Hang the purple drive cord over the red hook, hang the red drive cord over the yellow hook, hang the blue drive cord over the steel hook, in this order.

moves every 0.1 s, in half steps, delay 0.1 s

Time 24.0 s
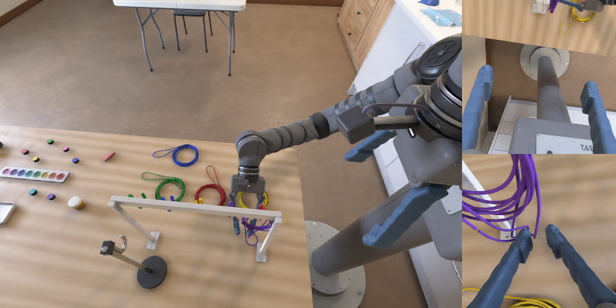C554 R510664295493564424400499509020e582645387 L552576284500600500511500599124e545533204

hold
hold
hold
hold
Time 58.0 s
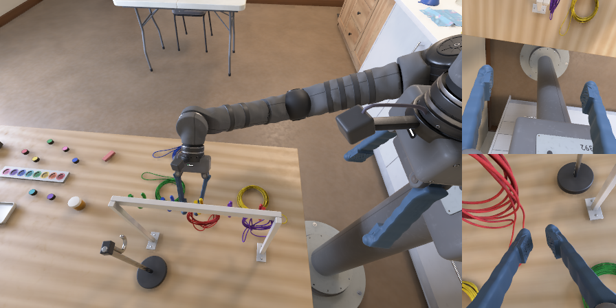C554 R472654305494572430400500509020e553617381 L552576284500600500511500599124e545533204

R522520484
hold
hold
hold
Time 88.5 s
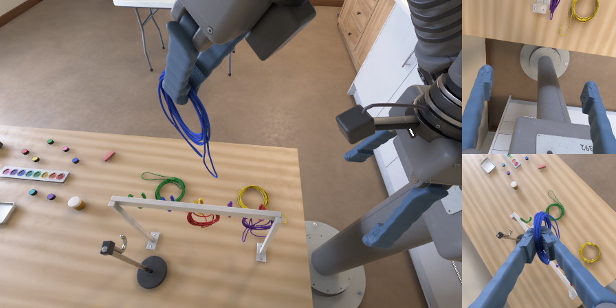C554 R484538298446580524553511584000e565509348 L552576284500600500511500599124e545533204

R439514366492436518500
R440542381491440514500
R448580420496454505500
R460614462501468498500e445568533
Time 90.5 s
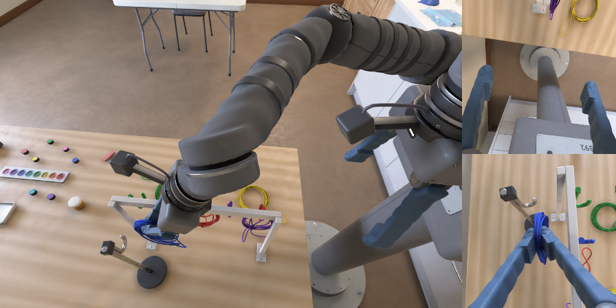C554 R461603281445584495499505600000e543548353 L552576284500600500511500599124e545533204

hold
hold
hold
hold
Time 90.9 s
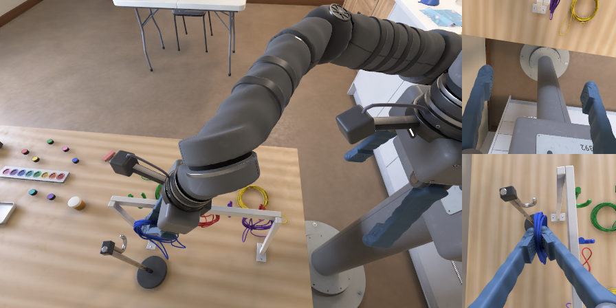C554 R461603281445584495499505600000e543548353 L552576284500600500511500599124e545533204

hold
hold
hold
hold
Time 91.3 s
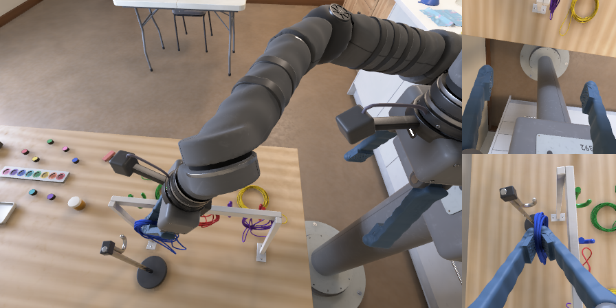C554 R461603281445584495499505600000e543548353 L552576284500600500511500599124e545533204

hold
hold
hold
hold
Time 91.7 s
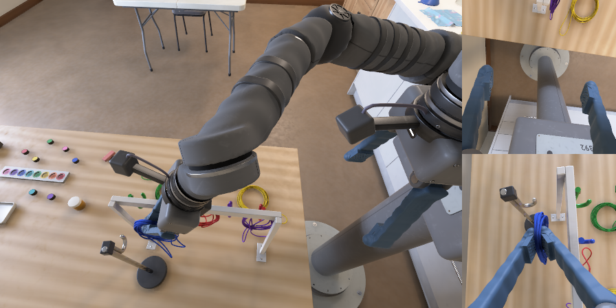C554 R461603281445584495499505600000e543548353 L552576284500600500511500599124e545533204

hold
hold
hold
hold
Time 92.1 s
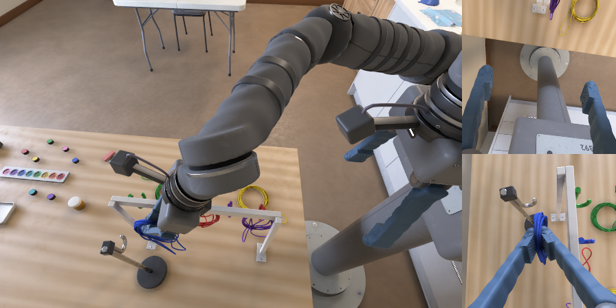C554 R461603281445584495499505600000e543548353 L552576284500600500511500599124e545533204

hold
hold
hold
hold
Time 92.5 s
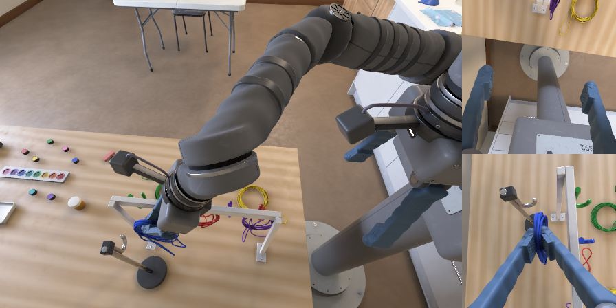C554 R461603281445584495499505600000e543548353 L552576284500600500511500599124e545533204

hold
hold
hold
hold
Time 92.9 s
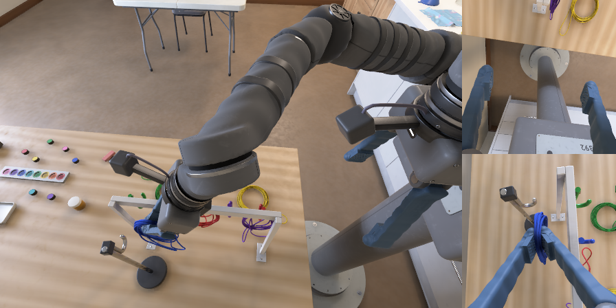C554 R461603281445584495499505600000e543548353 L552576284500600500511500599124e545533204

hold
hold
hold
R491498508
R480498517498500499500
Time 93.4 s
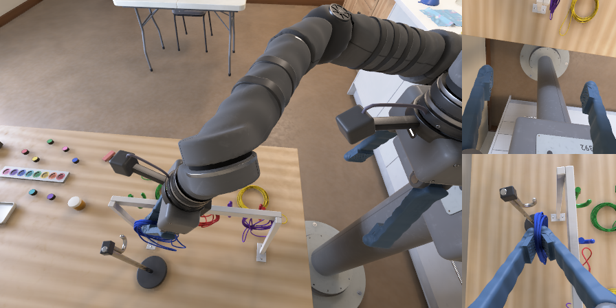C554 R461603281445584495499505600000e543548353 L552576284500600500511500599124e545533204

R466498520
R458498518
R454500512
R451502507
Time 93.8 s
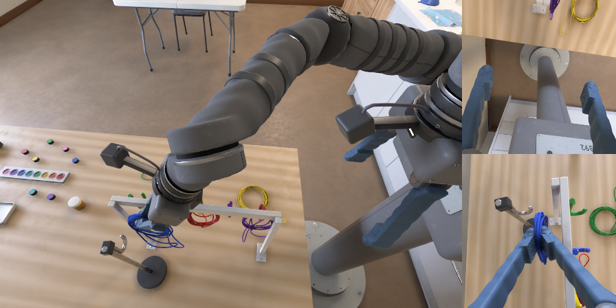C554 R457603283446584495499506600000e543549353 L552576284500600500511500599124e545533204

R448506504
R452508499
R463516492
R477526486
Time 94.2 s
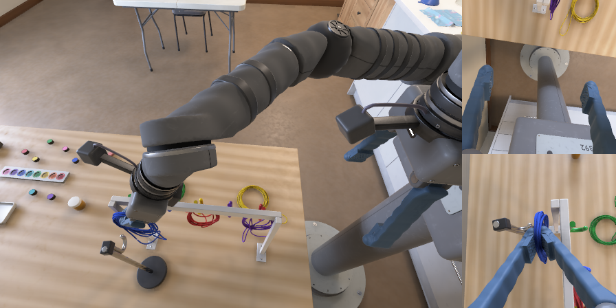C554 R449603284446584494499506600000e544553346 L552576284500600500511500599124e545533204

R490534480496500501500
R497536476493500502500
R504532476
R509526473
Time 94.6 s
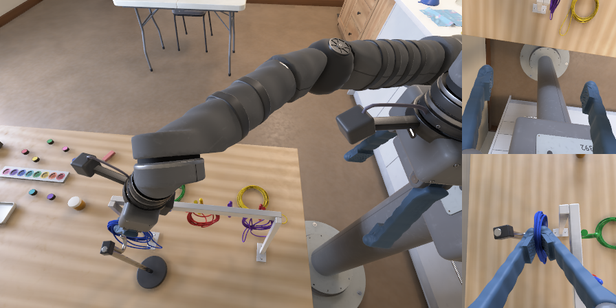C554 R446608281446584493499507600000e544557341 L552576284500600500511500599124e545533204

R511518472
R511514474
R508516482
R504524489
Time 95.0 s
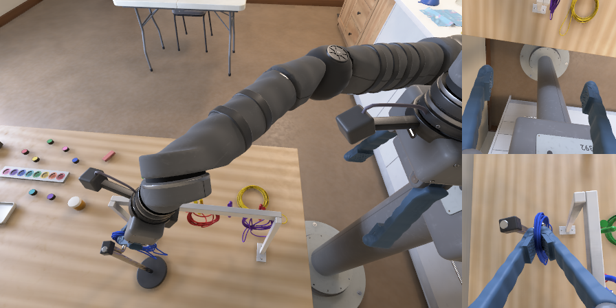C554 R447612277445583492499509600000e544559339 L552576284500600500511500599124e545533204

R501530498
R500530500
R501522503
hold
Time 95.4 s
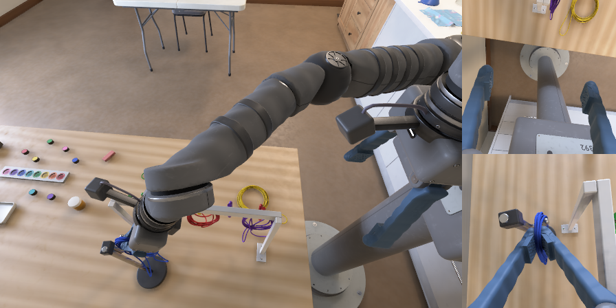C554 R448616276445583492499509600000e544561339 L552576284500600500511500599124e545533204

hold
hold
hold
hold
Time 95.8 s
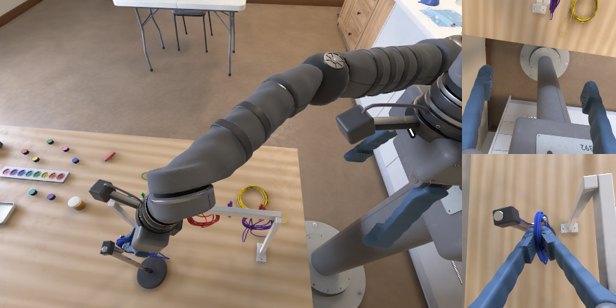C554 R448618276445583492499509600000e544562339 L552576284500600500511500599124e545533204

hold
hold
hold
hold
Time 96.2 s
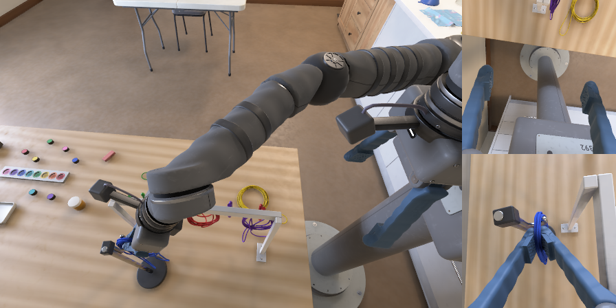C554 R448618276445583492499509600000e544562339 L552576284500600500511500599124e545533204

hold
hold
hold
hold
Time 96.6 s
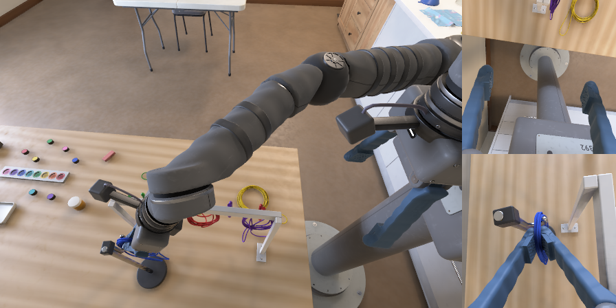C554 R448618276445583492499509600000e544562339 L552576284500600500511500599124e545533204

hold
hold
hold
hold
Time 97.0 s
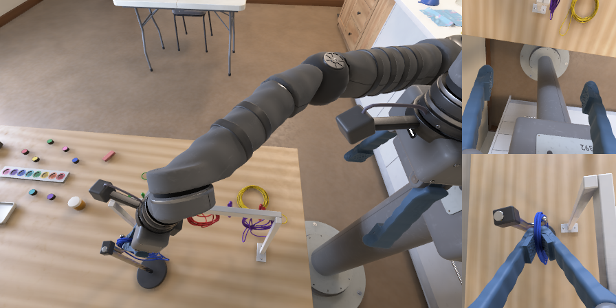C554 R448618276445583492499509600000e544562339 L552576284500600500511500599124e545533204

hold
hold
hold
hold
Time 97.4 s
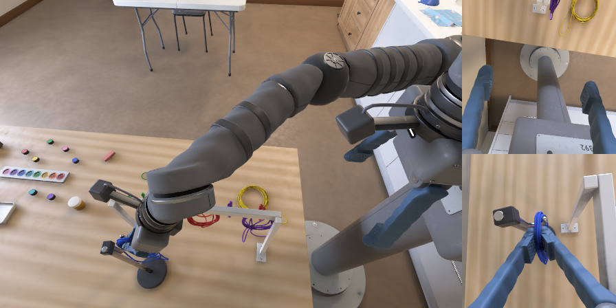C554 R448618276445583492499509600000e544562339 L552576284500600500511500599124e545533204

hold
hold
hold
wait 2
R498508499505500497516 L500500500500500500460
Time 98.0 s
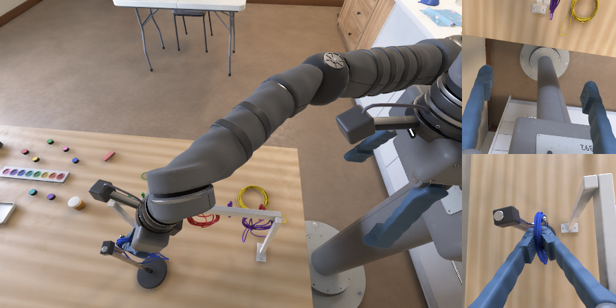C554 R448618276445583492499509600000e544562339 L552576284500600500511500599124e545533204

R501512498510500495500 L500500500500500500460
R501514496 L500500500500500500460
hold
R502502501 L500500500500500500460
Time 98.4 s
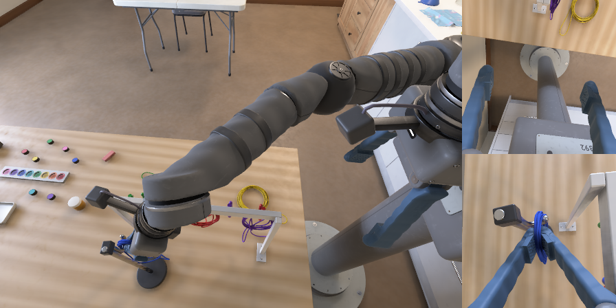C554 R448619276447585495499505600004e546563334 L552576284500600500511500599115e545533204

R504494501 L500500500500500500460
R512476502 L500500500500500500460
R520454502 L497502497500500500460
R530426504e494452538 L480508483501502503460
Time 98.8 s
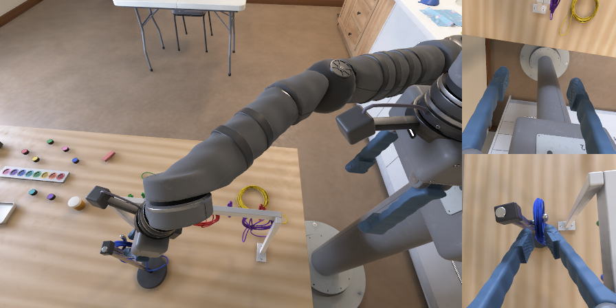C554 R449617276447585496499504600016e545562334 L552576284500600500511500599079e545533204

R541408505 L457518463502504507460
R546396507501500498500 L430528439504506512472
R552396515501502496540 L410536422506508515500
R563400533498506493540 L398540412505510516500
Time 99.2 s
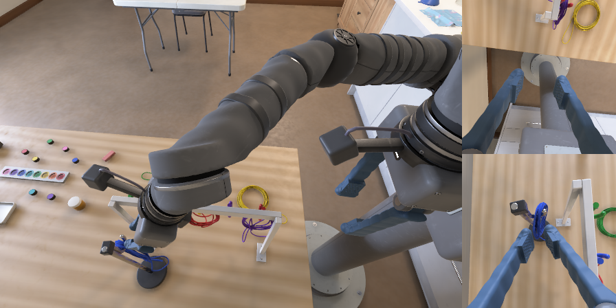C554 R456603277447585496499504600016e545553342 L544579278496600502514499599043e547535198

R573408553497508489540 L393544410505510518500
R580416577497512484540 L390548413504512520500
R585424589496512480540 L388552419505512523500
R587430594494514479528 L386560431507512523500
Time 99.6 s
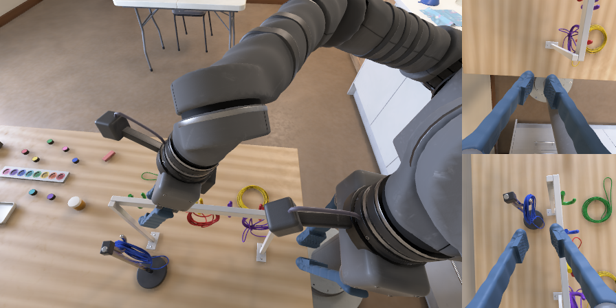C554 R467587285451587497504506600045e546540354 L527587263488599506520496598016e555543183

R588432598494514479500 L383570447506514525500
R588434598495514477500e529450598 L382580468506514527500
R588432598497514478500e533454593 L383588485507516530500
R588432596497514478500 L386594501509516530500
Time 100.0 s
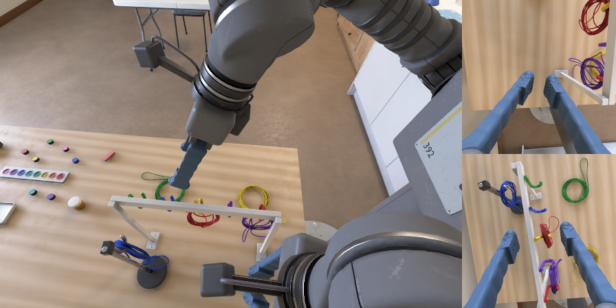C554 R482576301460592497512508599060e550529372 L507598255475596512528496596016e561553175

R586434596496514480500 L389598512509516530500
R578442584496514480500 L389598518509516530500
R563452571497512484500 L390598521511516531500
R540470545497508489500 L390598521511516531500
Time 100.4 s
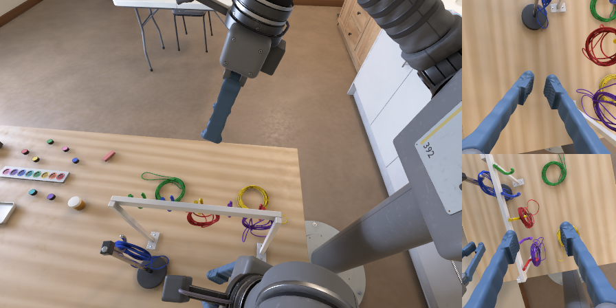C554 R495566316469595497520509597060e556523387 L489614257462590519538496593016e560563175

L392600521511516531500
R508496509 L391600523511516531500
L393596524512516529500
R502500501501500498500 L405584519510514527500
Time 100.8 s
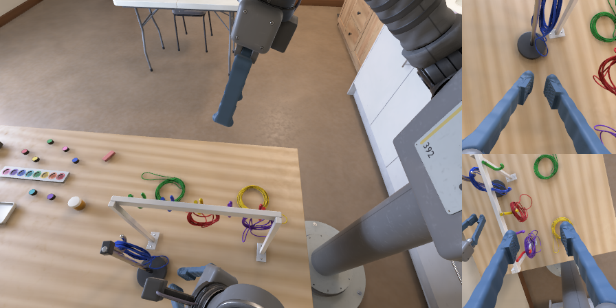C554 R499563320472596497523510597060e559520391 L471631260450582528547498588016e557573177

R500500500 L423570517508512521500
L450546511505508516500
hold
hold
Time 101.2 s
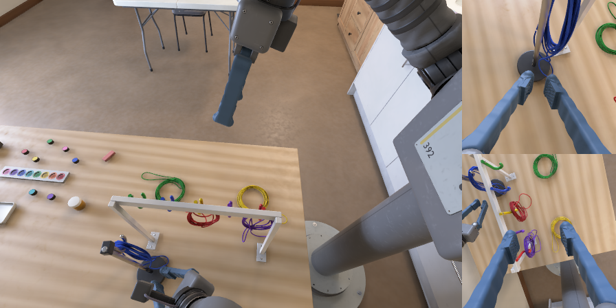C554 R499563320473596497523509597060e559520391 L459642262444575535552500585016e554581180

hold
hold
L498510506505492497500
L494520511508482496500
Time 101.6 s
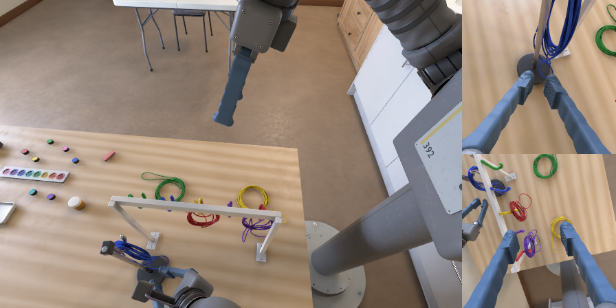C554 R499563320473596497523509597060e559520391 L459642263443574535552500585016e554582180

L492534516513470492500
L489540520516462490500
L489546520518456489500
L489548522518454489500
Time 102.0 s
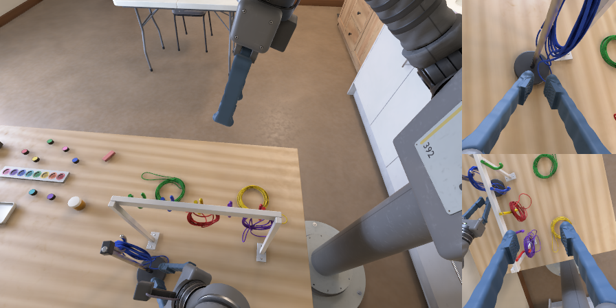C554 R499563320473596497523509597060e559520391 L457648265441575531537492592016e552586183

L491550522518454489500
L491546522518456491500
L490542518516460490500
L493536515513468494500
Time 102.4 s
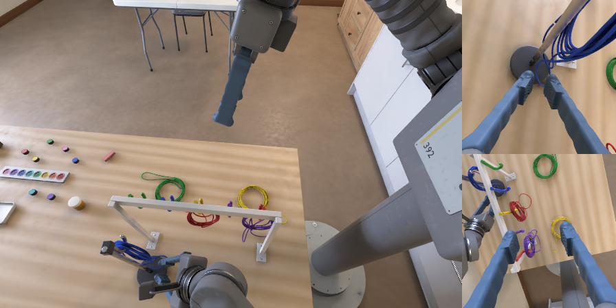C554 R499563320473596497523509597060e559520391 L456655269439576523512480597016e548592189

L494522511508478496500
hold
hold
hold
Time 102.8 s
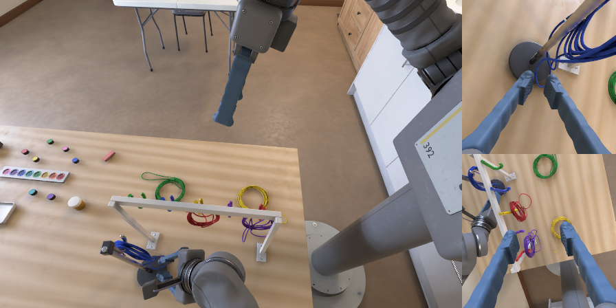C554 R499563320473596497523509597060e559520391 L455659270438576519499475597016e546596193

hold
L496504501499500491500
L492508499499498483500
L485514499497496472500
L483518501497496465500
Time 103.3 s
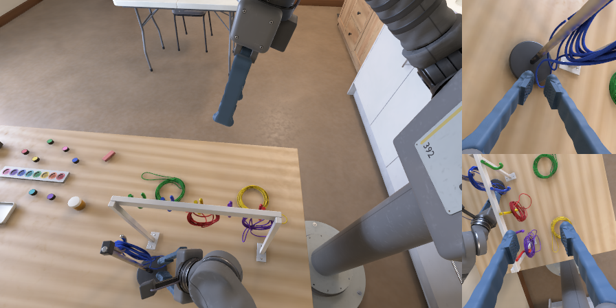C554 R499563320473596497523509597060e559520391 L454660270441578518498476597016e545595194

L479518501496494461500
L480520502496494461500
L484520503496496467500
L490522505497498476500
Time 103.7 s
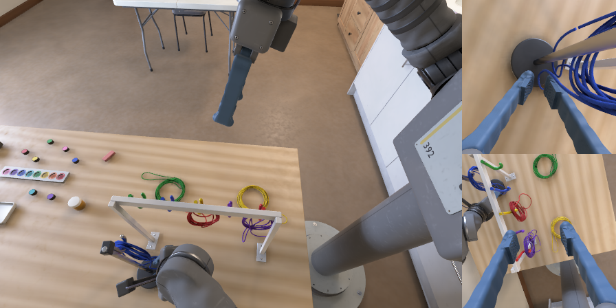C554 R499563320473596497523509597060e559520391 L451663270458589515490479597016e538592204

L494522504
L497520503
L497514501
hold
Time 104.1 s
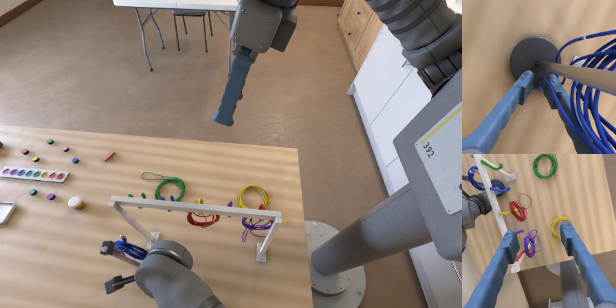C554 R499563320473596497523509597060e559520391 L450666271467593514487481597016e535591210

hold
hold
hold
hold
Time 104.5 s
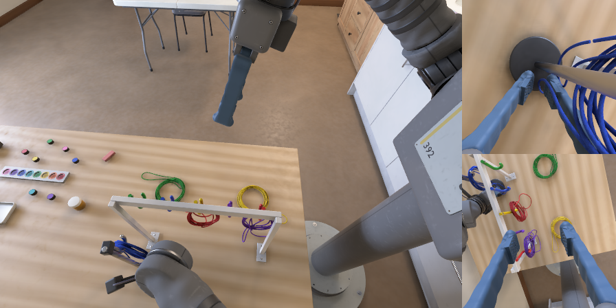C554 R499563320473596497523509597060e559520391 L449667271467593513487481597016e535592211

hold
hold
hold
L500500500500500500484
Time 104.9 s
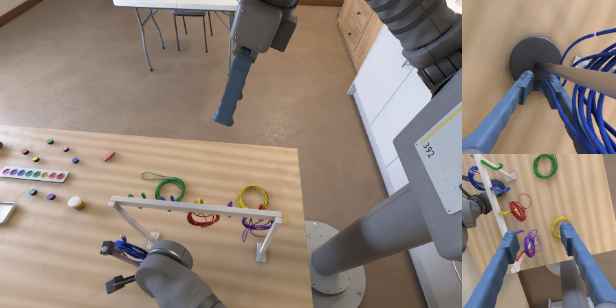C554 R499563320473596497523509597060e559520391 L449667271467593513487481597016e535592211

hold
hold
hold
hold
hold
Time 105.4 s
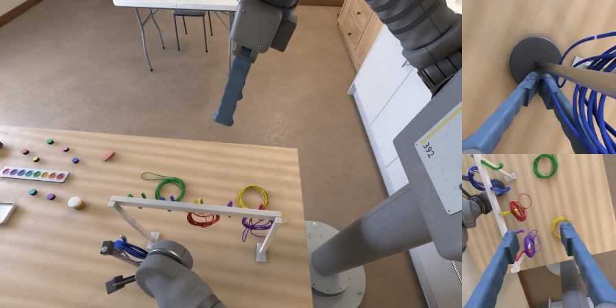C554 R499563320473596497523509597060e559520391 L449667271467593513487481597000e535592211

hold
hold
L510494501502500507500
L521488501505502516500
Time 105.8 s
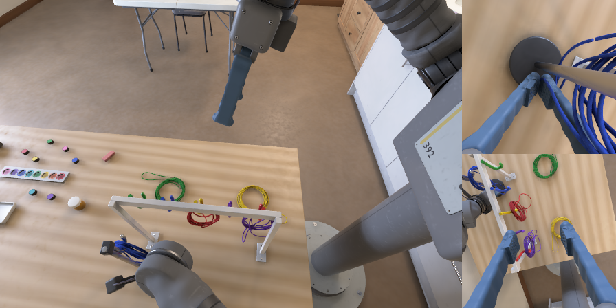C554 R499563320473596497523509597060e559520391 L449667271467593514487481597000e535592211

L532484500506502521500
L532482500508504521500
L523486501505502516500
R500500500 L513492500
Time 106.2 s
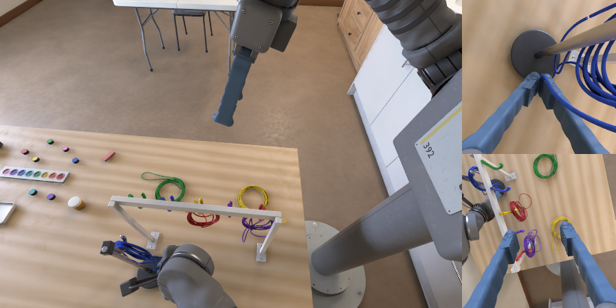C554 R499563320473596497523509597060e559520391 L454665271457589517491477597000e539593203

hold
hold
hold
hold
